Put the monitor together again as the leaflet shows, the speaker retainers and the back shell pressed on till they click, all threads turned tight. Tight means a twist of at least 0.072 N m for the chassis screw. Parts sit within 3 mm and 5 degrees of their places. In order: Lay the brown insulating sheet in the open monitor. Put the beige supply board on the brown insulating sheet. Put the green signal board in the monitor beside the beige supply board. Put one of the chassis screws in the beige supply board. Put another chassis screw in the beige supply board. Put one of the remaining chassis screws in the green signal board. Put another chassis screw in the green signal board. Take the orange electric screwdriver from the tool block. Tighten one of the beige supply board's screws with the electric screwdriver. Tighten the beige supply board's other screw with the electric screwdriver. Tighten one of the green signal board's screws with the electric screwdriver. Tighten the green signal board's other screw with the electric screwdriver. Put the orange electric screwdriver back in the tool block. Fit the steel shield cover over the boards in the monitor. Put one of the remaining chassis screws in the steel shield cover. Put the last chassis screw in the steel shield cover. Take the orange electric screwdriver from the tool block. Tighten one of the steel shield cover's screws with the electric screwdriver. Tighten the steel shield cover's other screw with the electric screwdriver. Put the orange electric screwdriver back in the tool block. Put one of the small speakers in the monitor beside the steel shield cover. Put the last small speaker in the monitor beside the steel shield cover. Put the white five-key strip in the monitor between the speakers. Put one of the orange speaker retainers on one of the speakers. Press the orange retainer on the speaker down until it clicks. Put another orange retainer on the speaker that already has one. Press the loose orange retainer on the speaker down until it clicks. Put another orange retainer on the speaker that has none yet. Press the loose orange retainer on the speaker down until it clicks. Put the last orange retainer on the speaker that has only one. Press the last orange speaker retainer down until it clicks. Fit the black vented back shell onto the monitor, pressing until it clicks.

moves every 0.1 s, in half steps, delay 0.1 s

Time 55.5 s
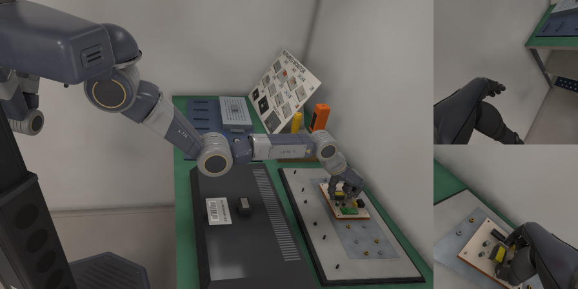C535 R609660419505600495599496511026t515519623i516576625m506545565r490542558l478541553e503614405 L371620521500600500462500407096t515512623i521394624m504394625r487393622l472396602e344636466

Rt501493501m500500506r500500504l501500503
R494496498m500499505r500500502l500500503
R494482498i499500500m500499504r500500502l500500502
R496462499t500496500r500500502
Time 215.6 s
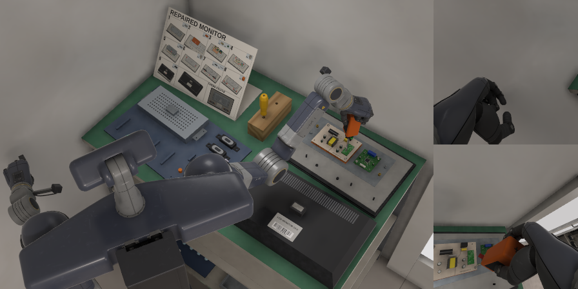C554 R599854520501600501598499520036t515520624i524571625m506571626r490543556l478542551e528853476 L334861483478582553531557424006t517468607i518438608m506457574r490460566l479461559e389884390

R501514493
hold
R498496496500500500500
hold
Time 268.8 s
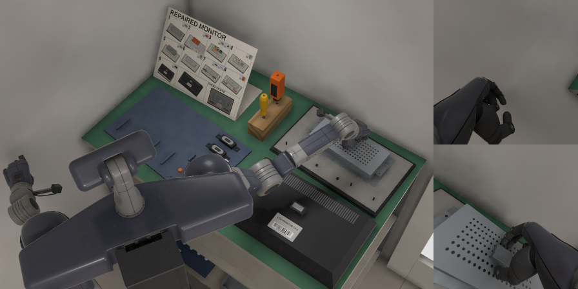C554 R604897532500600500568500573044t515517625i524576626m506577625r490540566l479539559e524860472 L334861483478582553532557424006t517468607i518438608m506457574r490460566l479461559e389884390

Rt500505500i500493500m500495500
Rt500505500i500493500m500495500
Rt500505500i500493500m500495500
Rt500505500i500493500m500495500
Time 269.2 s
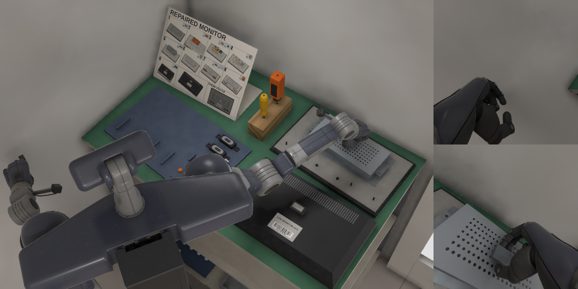C554 R604896532500600500568500573034t515522625i524569626m506571625r490540566l479539559e524860472 L334861483478582553532557424006t517468607i518438608m506457574r490460566l479461559e389884390

Rt500506500i500498499m500495500
Rt500501500m500495500
Rt500507498i499493498m500497499
Rt501518495i498487497m500493497r500501498l500501498
Rt503528490i498482495m500488494r500500497l501500497
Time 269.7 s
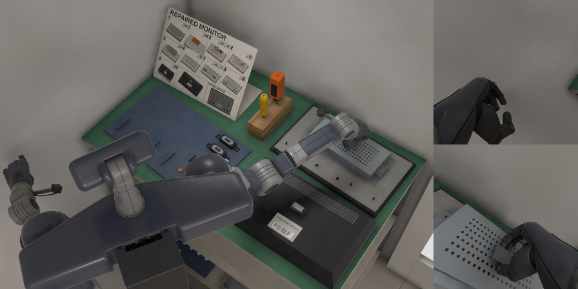C554 R604896532500600500568500573027t515525625i524566626m506566626r490540566l479539559e524860472 L334861483478582553531557424006t517468607i518438608m506457574r490460566l479461559e389884390

Rt503530489i498482494m500487494l501500497
Rr500500497l501500497
Ri497482494r500500497
Rl500500498
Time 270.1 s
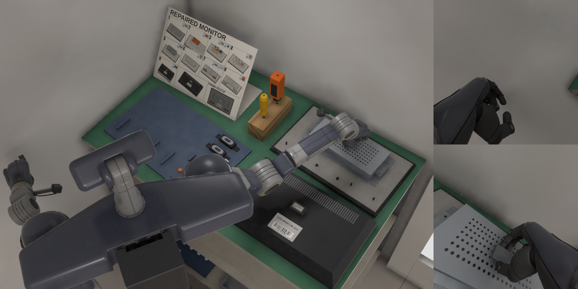C554 R605897532500600500568500573024t515526624i525565626m507566625r490540562l479539556e524860472 L334861483478582553531557424006t517468607i518438608m506457574r490460566l479461559e389884390

Rt503529490r500500497l500500498
hold
Rr500501497l500501498
R499494498
R499490498
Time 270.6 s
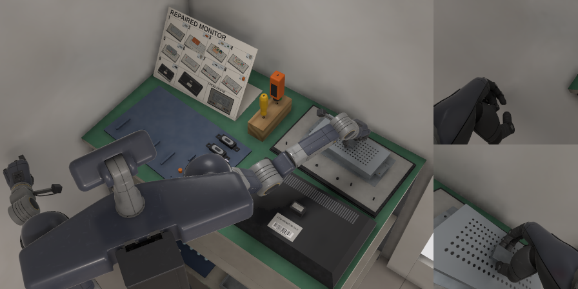C554 R604897532500600500568500573024t515526624i525565626m507566625r490540558l479540553e524860472 L334861483478582553531557424006t517468607i518438608m506457574r490460566l479461559e389884390

R499486498r500501499l500501499
R499482498
hold
Rr499501499l500501499
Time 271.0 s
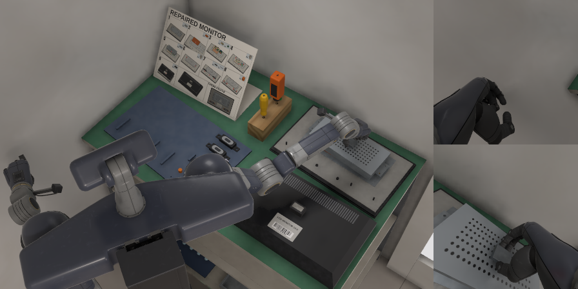C554 R605895532500600500568500573024t515526624i525565626m507566625r490541557l478541551e524860472 L334861483478582553531557424006t517468607i518438608m506457574r490460566l479461559e389884390

hold
hold
hold
hold
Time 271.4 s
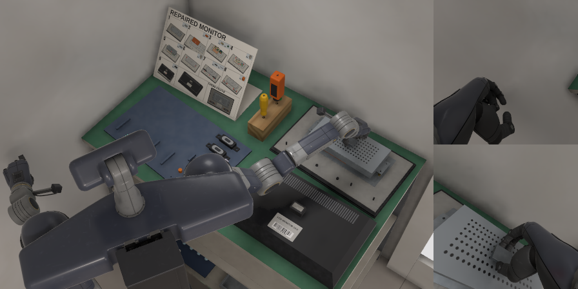C554 R604895532500600500568500573024t515526624i525565626m507566625r490542556l478542551e524860472 L334861483478582553532557424006t517468607i518438608m506457574r490460566l479461559e389884390

R498496496 L498500496
R497498495499500498500
R497500493
R497502493501500497500t505529489r500501500
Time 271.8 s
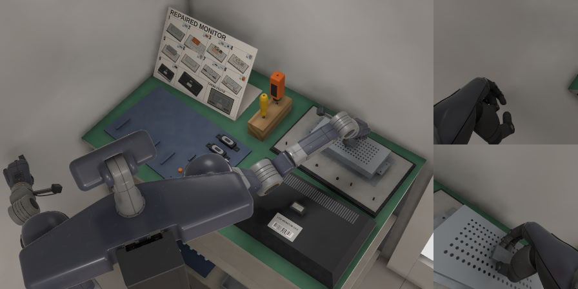C554 R604895532501600499568500573024t515526624i525565626m507566625r490542556l478542551e524860472 L334861483478582553531557424006t517468607i518438608m506457574r490460566l479461559e389884390

R497504495501500497500
R498504496
R499506498
R499506498
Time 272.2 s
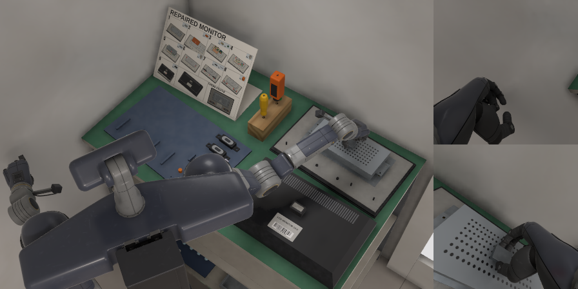C554 R604896531502600500568499573024t516526624i525565626m507565625r490543556l478542551e523861471 L334861483478582553532557424006t517468607i518438608m506457574r490460566l479461559e389884390

R500502496
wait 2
Rt503523493i497487496m499490496
Rt501508499i499495499m499497499
Rt500499500i500501500m500501500
Rt500498500i500502500m500502500
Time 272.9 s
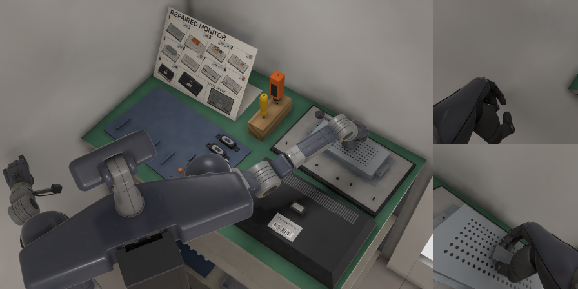C554 R604897531502600500568499573026t515525625i525565626m507566625r490543556l478542551e523861471 L334861483478582553532557424006t517468607i518438608m506457574r490460566l479461559e389884390

Rt500497500i500503500m500503500
Rt500496500i500504500m500504500
Rt500492500i500510500m500508500r500499502l500498504
Rt500492499i499508499m500506500r500498506l500499503
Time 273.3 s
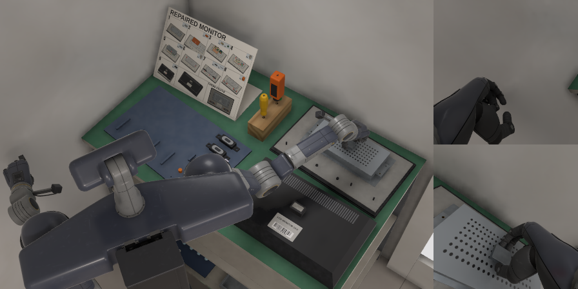C554 R604897531502600500568499573033t515522624i525569626m507570625r490543556l478542551e523861471 L334861483478582553531557424006t517468607i518438608m506457574r490460566l479461559e389884390

Ri499505499m499504500r500499504l501498506
Rt500499500r500499503
R497496499t500502501r500500502l500500503
R497482499t500503501r500500502l500500502
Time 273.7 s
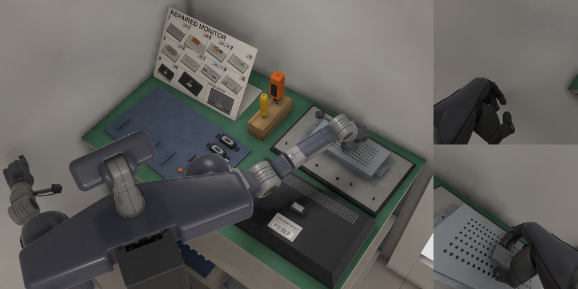C554 R604897531502600500568499573046t515515624i524576625m506575625r490541561l479539557e523861471 L334861483478582553531557424006t517468607i518438608m506457574r490460566l479461559e389884390

R499464498i500499500r500500502
R499444498r500500502
R498434496r500500502l501500501
R499440498r500500502
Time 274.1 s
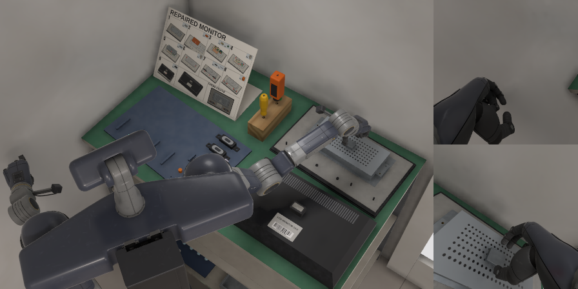C554 R604889531502600500568499573043t515518625i524575625m506575625r490541564l478539558e524860472 L334861483478582553531557424006t517468607i518438608m506457574r490460566l479461559e389884390

R499456498l501500501
R499476498
R500490496
hold
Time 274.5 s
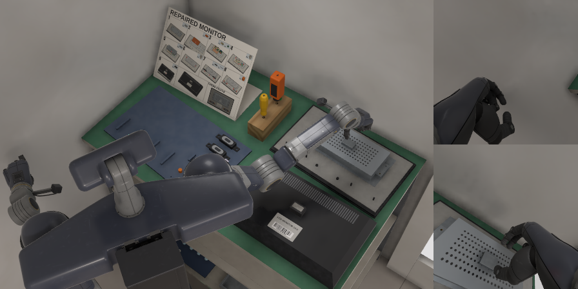C554 R604881531502600500568499573043t515518625i524575625m506575625r490541565l479539559e525857474 L334861483478582553531557424006t517468607i518438608m506457574r490460566l479461559e389884390

hold
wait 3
R496498497
hold
hold
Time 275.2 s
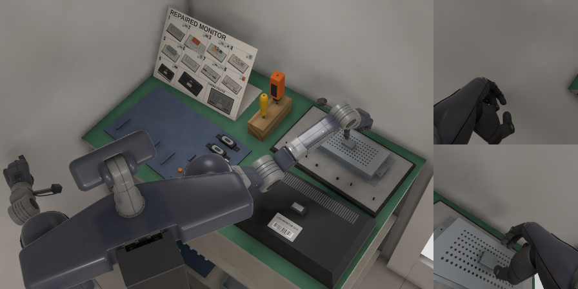C554 R604881531502600500568499573043t515518625i524575625m506575625r490541565l479539559e525857473 L334861483478582553531557424006t517468607i518438608m506457574r490460566l479461559e389884390

hold
Rt499499500i499502501m500499500
Rt499493501i498509502m499490495
Rt499482501i495520501m499477480
Rt500475499i493524498m500471461
Rt500477497i494521496m501480456
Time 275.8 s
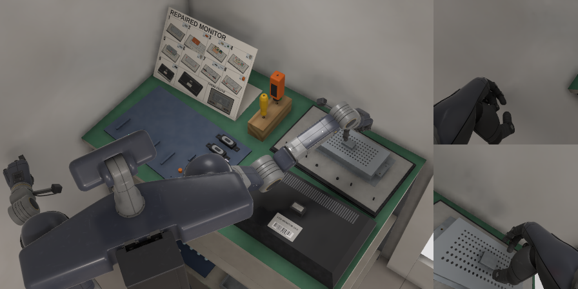C554 R604881531502600500568499573053t514506626i521590627m505558612r490541565l479539559e525857473 L334861483478582553531557424006t517468607i518438608m506457574r490460566l479461559e389884390

Rt501486497i496512497m501491474
Rm501499489
Rm500500496
Rt500499500
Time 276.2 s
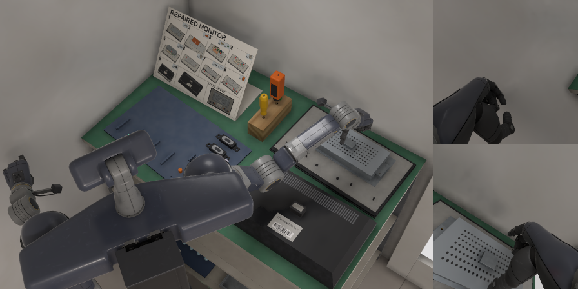C554 R604881531502600500568499573072t515488623i516606624m506544577r490541565l479539559e525857473 L334861483478582553531557424006t517468607i518438608m506457574r490460566l479461559e389884390

R491500495500498500500t500513502i500492502
R479500493500492500500t500517500i500488502
R458500491500482500500i500488501
R436502487500474500500t500509494i500488495
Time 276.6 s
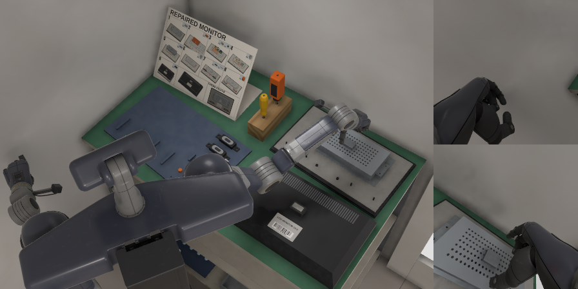C554 R601881530502600500565499576054t515502624i516596626m506544575r490541565l479539559e524859473 L334861483478582553531557424006t517468607i518438608m506457574r490460566l479461559e389884390

R421506483500468500500t500510487i499489489
R413506480500464500500t500510485i500487483
R408504480498464501500t501510488i501490487
R406506481499462503500t502512494i502490493
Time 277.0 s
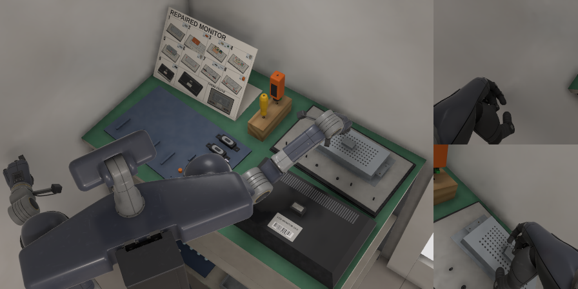C554 R584883527503600500544499590033t516514611i515579612m506544575r490541565l479539559e516867468 L334861483478582553532557424006t517468607i518438608m506457574r490460566l479461559e389884390

R408506480499462503500i501490498
R408506480499462503500t501512499i501488500
R406506481499462503500t500507499i501490500
R406506481498462501500i501495500
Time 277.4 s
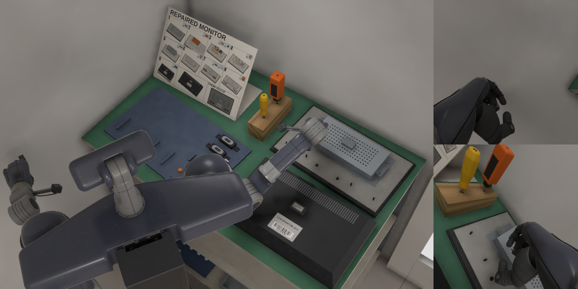C554 R564884523502600500518499598013t517527607i517567608m506544575r490541565l479539559e509874463 L334861483478582553531557424006t517468607i518438608m506457574r490460566l479461559e389884390

R408506480498462501500t500504500i500497500
R409506482499462503500t500496499i501496498m500500499
R409506482499462503500t500498500i500498500m500499500
R406506481499462503500t500499499i500498499m500499500
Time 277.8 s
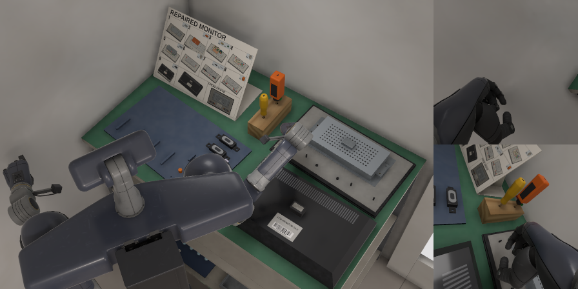C554 R544886519502600500490500599008t517529606i518561607m506544574r490541565l479539559e502878456 L334861483478582553532557424006t517468607i518438608m506457574r490460566l479461559e389884390

R408506480498462501500t501506498i501495498m500500498r500500499l500500499
R408506480498462501500t500502500i500501500m500501500r500499501l500499500
R409506482499462503500t500502500i500498500r500499500
R409506482499462503500t500500502i499503502r500500501l500500501
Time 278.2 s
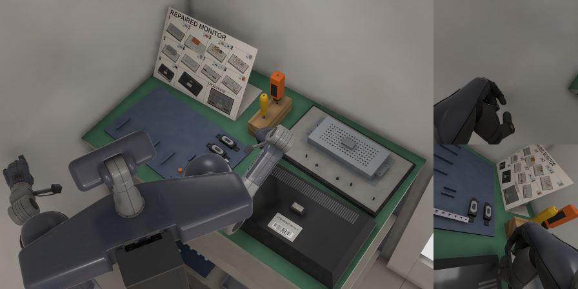C554 R524887515502600500462501592005t518532605i519560607m506544573r490540566l479539559e495881450 L334861483478582553532557424006t517468607i518438608m506457574r490460566l479461559e389884390

R409506482499462503500m500500501
R408508480500462500500
R410508479500464500500i500501500
R410506479499464503500
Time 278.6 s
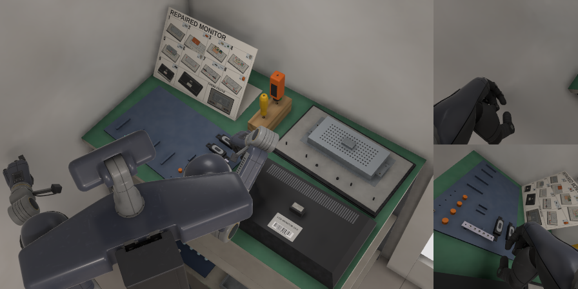C554 R504889512502600500437501578006t518532607i518561608m506544574r490540566l479539560e490883444 L334861483478582553532557424006t517468607i518438608m506457574r490460566l479461559e389884390

R409506482499462503500
R409506482499462503500
R411506481500464500500
R411506481500464500500
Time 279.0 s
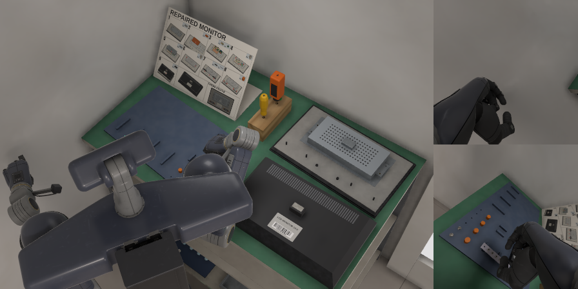C554 R484891508501600500418501557006t518532607i518562608m506544574r490540566l479539560e487884439 L334861483478582553532557424006t517468607i518438608m506457574r490460566l479461559e389884390

R411506481499462503500
R411506481499462503500
R409506482501464502500
R409506482501464502500
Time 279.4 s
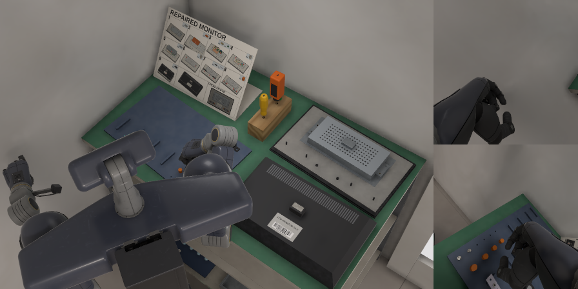C554 R464892504501600500405501532006t518532607i518562608m506544574r490540566l479539560e487884438 L334861483478582553532557424006t517468607i518438608m506457574r490460566l479461559e389884390

R411506481500462500500
R411506481500462500500
R411506481501464502500
R411506481499464503500
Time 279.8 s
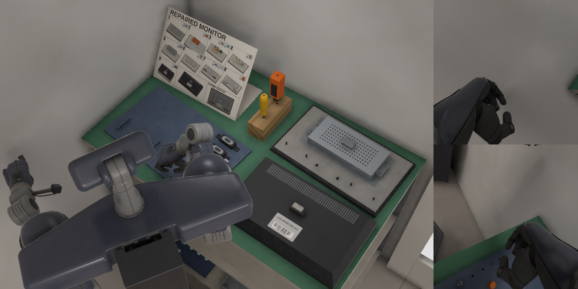C554 R444894500502600500400502504006t518532607i518562608m506544574r490540566l479539560e486884441 L334861483478582553532557424006t517468607i518438608m506457574r490460566l479461559e389884390

R411506481499464503500
R411506481501464502500
R410506479501462502500
R411506481501462502500
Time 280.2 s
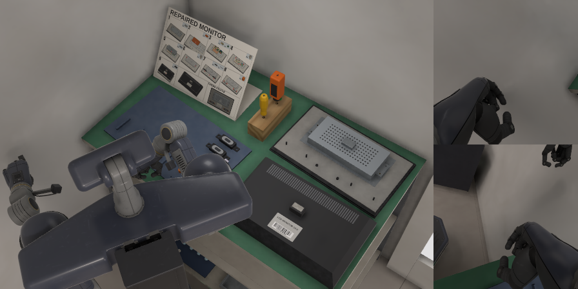C554 R424895496501600500403501476006t518532607i518562608m506544574r490540566l479539560e484882450 L334861483478582553532557424006t517468607i518438608m506457574r490460566l479461559e389884390

R413506482501464502500e477480558
R418504482499468503500
R433504486499472503500
R451502490501480502500
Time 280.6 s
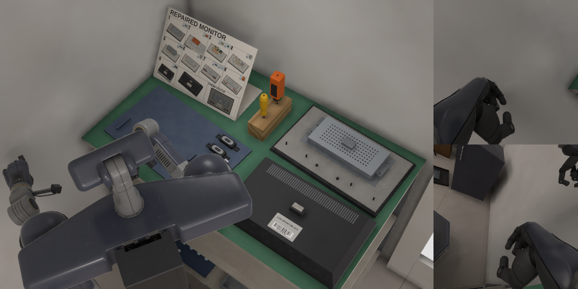C554 R406897493501600500412500452006t518532607i518562608m506544574r490540566l479539560e479878462 L334862483478582553532557424006t517468607i518438608m506457574r490460566l479461559e389885390

R472500493501488502500
hold
hold
R502498499
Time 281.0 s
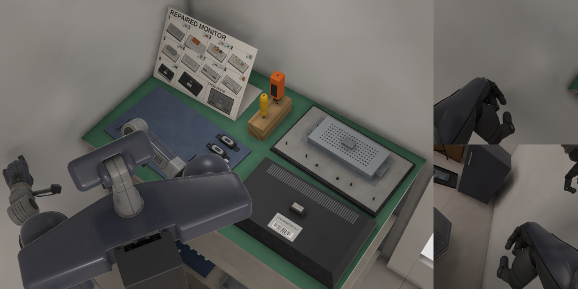C554 R400897492500600500416500445006t518532607i518562608m506544574r490540566l479539560e475876466 L334861483478582553532557424006t517468607i518438608m506457574r490460566l479461559e389885390

hold
B499499496
B496496485
B491492470
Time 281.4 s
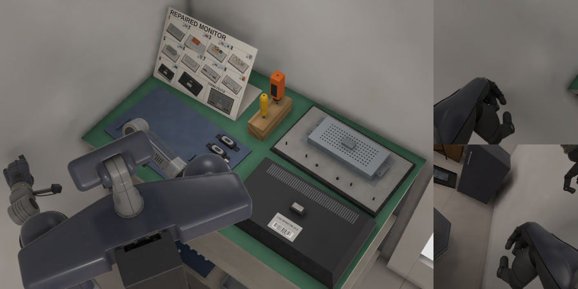C554 R401897492500600500416500446006t518532607i518562608m506544574r490540566l479539560e475876466 L335862484478582553531557424006t517468607i518438608m506457574r490460566l479461559e389885390

B486488455
B483485444
B480483435
B479482431
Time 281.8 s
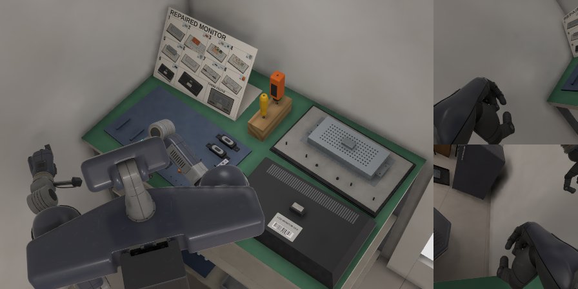C554 R424897493500600500409500459006t518532607i518562608m506544574r490540566l479539560e491876458 L357861494486582556520557420006t517468607i518438608m506457574r490460566l479461559e395885393

B479483431
B480484435
B482485442
B486488453
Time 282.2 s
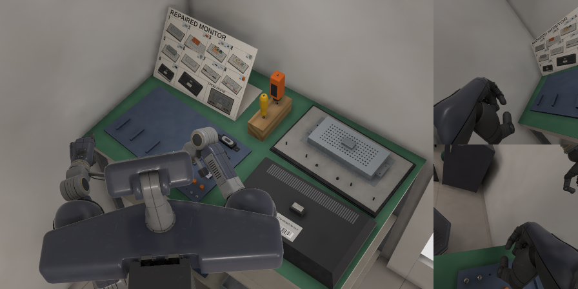C554 R454897489500600500402500478006t518532607i518562608m506544574r490540566l479539560e513876441 L389861504498582557503557418006t517468607i518438608m506457574r490460566l479461559e407885397

B490492467
B495496483
hold
hold
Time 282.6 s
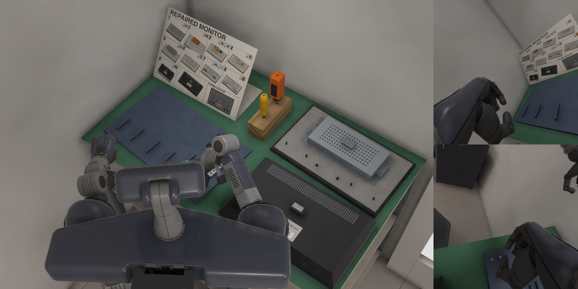C554 R467897486500600500401500486006t518532607i518562608m506544574r490540566l479539560e523876431 L403861506502582557496557418006t517468607i518438608m506457574r490460566l479461559e412885399

hold
hold
hold
hold
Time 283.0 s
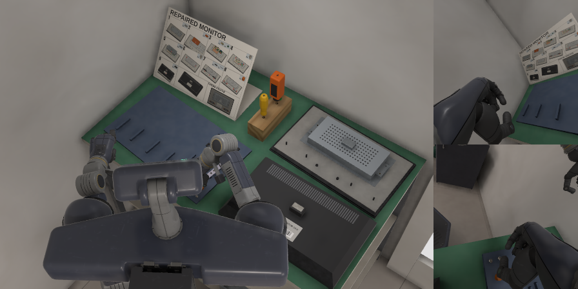C554 R466897486500600500401500486006t518532607i518562608m506544574r490540566l479539560e523876431 L402862506502582557496557418006t517468607i518438608m506457574r490460566l479461559e412885399

hold
hold
R500506500
R502514499 L501498497
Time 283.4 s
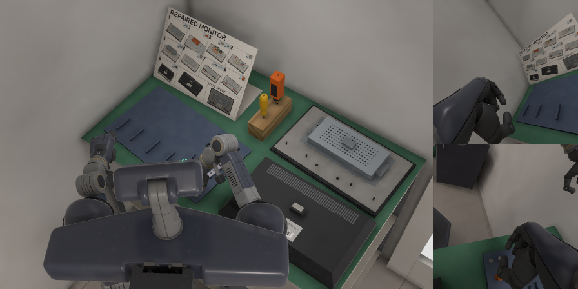C554 R466897486500600500401500486006t518532607i518562608m506544574r490540566l479539560e523876431 L402862506502582557496557418006t517468607i518438608m506457574r490460566l479461559e412885399

R502518499
R502516499
hold
hold
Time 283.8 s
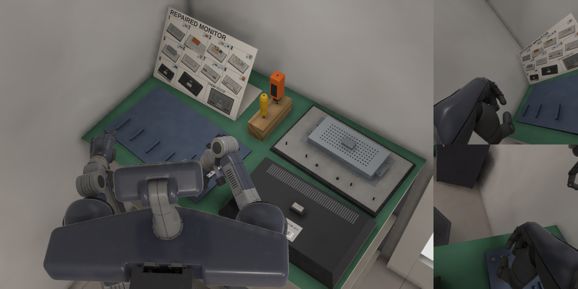C554 R466901486500600500401500486006t518532607i518562608m506544574r490540566l479539560e523876430 L402861506502582557496557418006t517468607i518438608m506457574r490460566l479461559e412885399

hold
hold
hold
R502500499
R504500498
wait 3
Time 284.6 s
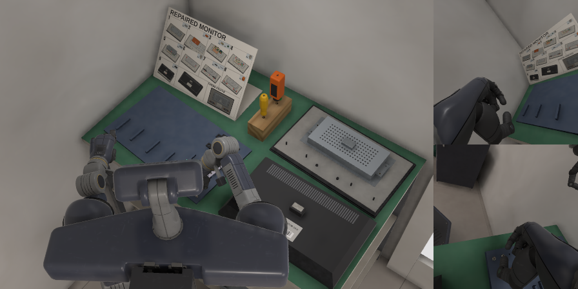C554 R467901486500600500401500486006t518532607i518562608m506544574r490540566l479539560e523876430 L402861506502582557496557418006t517468607i518438608m506457574r490460566l479461559e412885399

R500516496
R500532496
R501542497
R501540497
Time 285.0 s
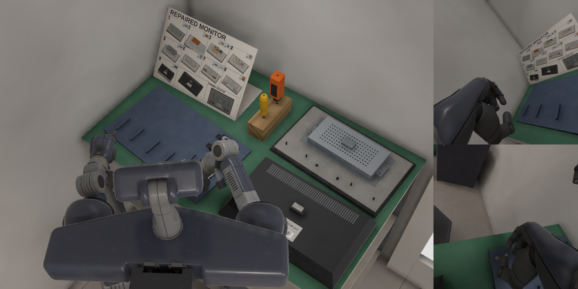C554 R467906486500600500401500486006t518532607i518562608m506544574r490540566l479539560e523877428 L402861506502582557496557418006t517468607i518438608m506457574r490460566l479461559e412885399

R501532497
R501522497
hold
hold
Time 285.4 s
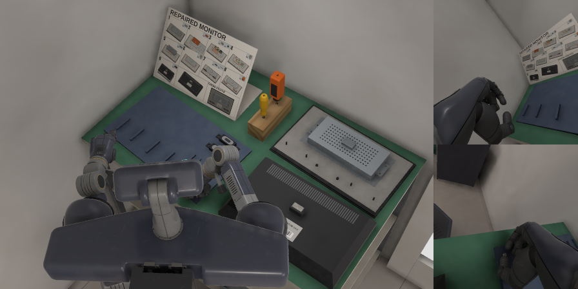C554 R467912486500600500401500486006t518532607i518562608m506544574r490540566l479539560e523878426 L402861506502582557496557418006t517468607i518438608m506457574r490460566l479461559e412885399

hold
Rt500505500i501495500
hold
Ri501495500
Ri500495500
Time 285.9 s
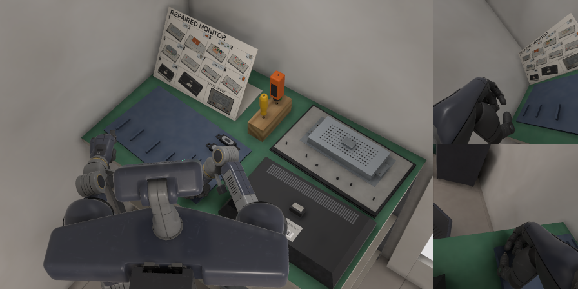C554 R467912486500600500401500486001t518535607i519558608m506544574r490540566l479539560e523878426 L402861506502582557496557418006t517468607i518438608m506457574r490460566l479461559e412885399

Rt500497500i500495500
Ri500497500
Rt500500498i500498498m500500499r500500499l500500499
Rt501504497i501497497m500500497r500500497l501500497
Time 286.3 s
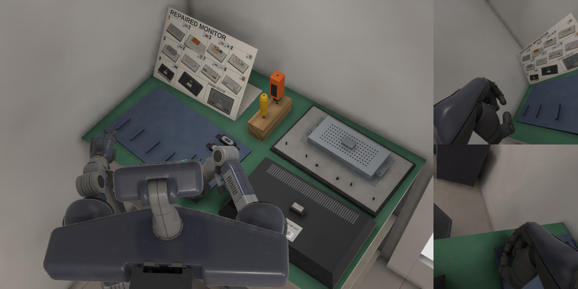C554 R467912486500600500401500486000t518534607i519554608m506544574r490540566l479539560e523878426 L402861506502582557496557418006t517468607i518438608m506457574r490460566l479461559e412885399

R502500499
Rt500504498i501496498m500500497r500500497
Rt499502500i500497499m500500497r500500497l500500497
Rm500500497
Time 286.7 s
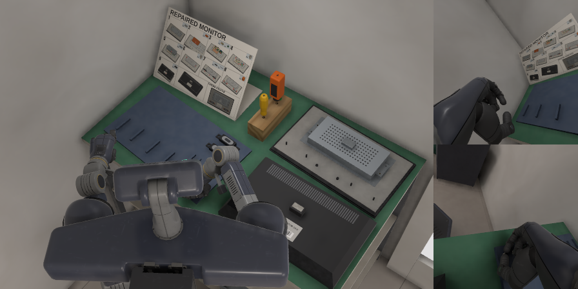C554 R467912486500600500401500486000t518535606i519554608m506544571r490540563l479539557e523878426 L402861506502582557496557418006t517468607i518438608m506457574r490460566l479461559e412885399

Rm500500497r500501498l500501498
R501496497
R501490497
R506478499500504500500
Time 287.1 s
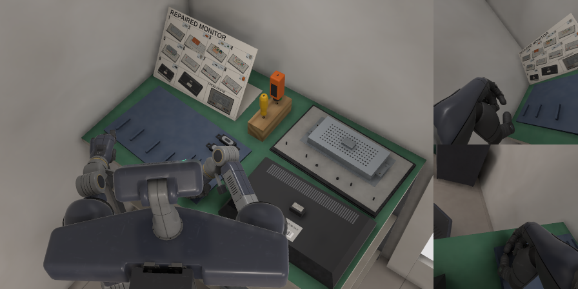C554 R467912486500600500401500486000t517534607i519554608m507544568r490541560l479540555e523878426 L402861506502582557496557418006t517468607i518438608m506457574r490460566l479461559e412885399

R514468502500508500500
R532462502500516500500
R557460503500526500500
R573460505500534500500
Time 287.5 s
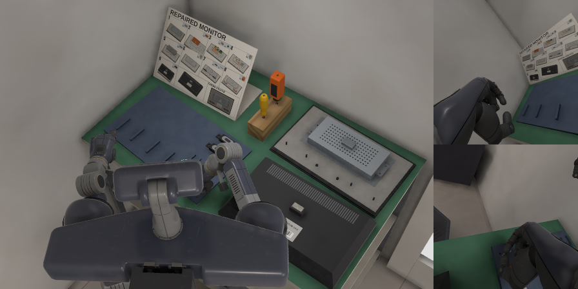C554 R470906486500600500400500493000t517534607i519554608m507544568r490541560l479540555e524878425 L402861506502582557496557418006t517468607i518438608m506457574r490460566l479461559e412885399

R579458506500538500500
R580458506500538500500t501504498
R580458506499538498500m500500499r500501499l500500499
R579458506499538498500t501505497i501497498m500500498r500501498l500501499
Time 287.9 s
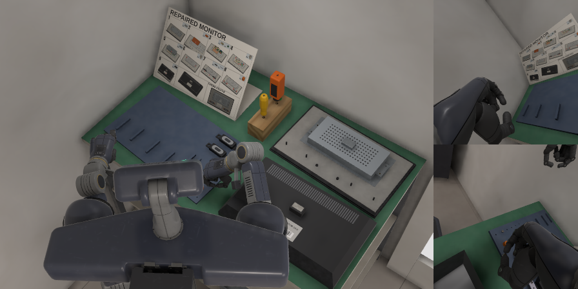C554 R487897488499600500402499520000t517534607i519554608m507544568r490541560l479540555e526880420 L402861506502582557496557418006t517468607i518438608m506457574r490460566l479461559e412885399

R579458508500538500500i501496498l500501498
R581462507500538500500m500501498r500501498
R581466507499538498500t500504498i500497498
R581470507499536498500t500503499
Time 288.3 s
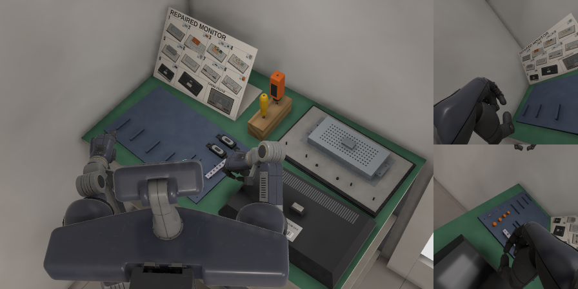C554 R504888490500600500412499548000t518535606i519554608m507544566r490542558l478541553e528880418 L402861506502582557496557418006t517468607i518438608m506457574r490460566l479461559e412885399

R583476507500536500500
R585482506500538500500t500502499i500498498m500499502r500499501l500499501
R586486507500538500500r500499502
R587490509499538498500i500498499m500499502l501499502
